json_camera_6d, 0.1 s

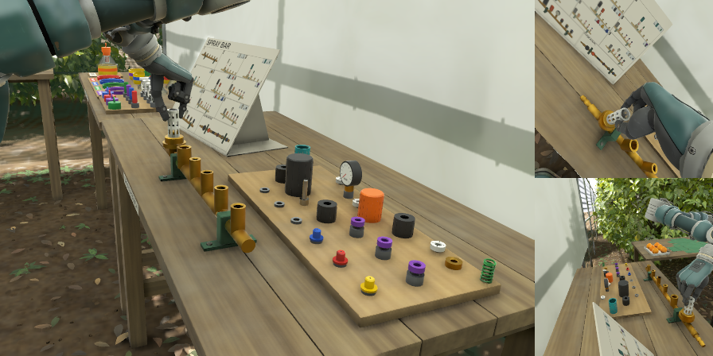R -210 -143 1043, -2 94 35, 74 -22 63, 10, tips 15 31 124, 15 66 125, 6 45 63, -10 43 56, -22 42 51. Base. Camera 369, 4 -94 -34
{"arm": {"position": [-0.210, -0.143, 1.043], "rotation": [-0.669, -0.268, 0.694, 0.743, -0.218, 0.632], "gripper": 0.010, "thumb": [0.015, 0.031, 0.124], "index": [0.015, 0.066, 0.125], "middle": [0.006, 0.045, 0.063], "ring": [-0.010, 0.043, 0.056], "little": [-0.022, 0.042, 0.051]}, "base": [0.000, 0.000, 0.000]}

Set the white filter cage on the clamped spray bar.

{"arm": {"position": [-0.210, -0.144, 1.043], "rotation": [-0.669, -0.266, 0.694, 0.743, -0.215, 0.634], "gripper": 0.000, "thumb": [0.015, 0.037, 0.123], "index": [0.016, 0.058, 0.123], "middle": [0.006, 0.045, 0.063], "ring": [-0.010, 0.043, 0.056], "little": [-0.021, 0.042, 0.051]}, "base": [0.000, 0.000, 0.000]}
